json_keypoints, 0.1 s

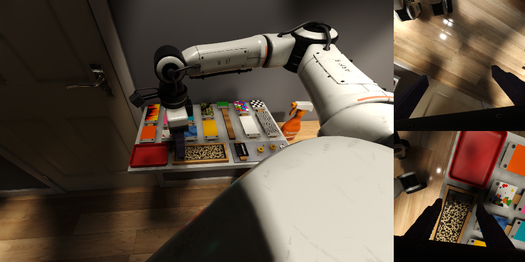R 415 -219 67, 0 0 -100, 89 -45 0, 68. L 405 245 254, 0 0 -100, 0 100 0, 128. Base. Head -40 46. Camera 131 -52 462, 53 -45 -72, -65 -76 0
{"right": {"points": [415.0, -218.7, 187.0, 376.1, -198.5, 66.9, 454.9, -238.6, 67.1]}, "left": {"points": [405.2, 245.4, 374.4, 405.2, 319.4, 254.4, 405.3, 171.4, 254.4]}, "base": [0.0, 0.0, 0.000], "head": [-0.706, 0.801]}

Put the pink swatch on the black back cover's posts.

{"right": {"points": [419.2, -219.8, 217.9, 378.9, -209.2, 97.9, 459.5, -230.8, 97.9]}}
